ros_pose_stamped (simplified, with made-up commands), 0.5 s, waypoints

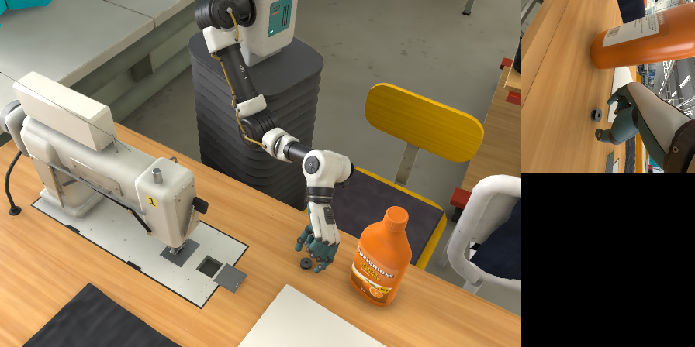R 604 -385 33, -7 -57 -82, 99 -15 2, 38, tips 15 11 124, 15 83 125, 6 44 74, -10 40 66, -22 39 59. Camera 992 -910 1029, -49 46 -74, 67 74 2
pose: {position: {x: 0.6044, y: -0.3848, z: 0.0332}, orientation: {x: 0.727, y: 0.617, z: -0.223, w: 0.204}}
gripper: {position: 0.0376}
thumb: {thumb_x: 0.0152, thumb_y: 0.0107, thumb_z: 0.1244}
index: {index_x: 0.0149, index_y: 0.0831, index_z: 0.1253}
middle: {middle_x: 0.0059, middle_y: 0.0436, middle_z: 0.0743}
ring: {ring_x: -0.0100, ring_y: 0.0399, ring_z: 0.0657}
little: {little_x: -0.0215, little_y: 0.0393, little_z: 0.0592}

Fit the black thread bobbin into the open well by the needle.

pose: {position: {x: 0.6036, y: -0.3849, z: 0.0166}, orientation: {x: 0.727, y: 0.617, z: -0.223, w: 0.204}}
gripper: {position: 0.0113}
thumb: {thumb_x: 0.0152, thumb_y: 0.0283, thumb_z: 0.1245}
index: {index_x: 0.0149, index_y: 0.0659, index_z: 0.1254}
middle: {middle_x: 0.0059, middle_y: 0.0436, middle_z: 0.0744}
ring: {ring_x: -0.0101, ring_y: 0.0399, ring_z: 0.0658}
little: {little_x: -0.0213, little_y: 0.0393, little_z: 0.0593}
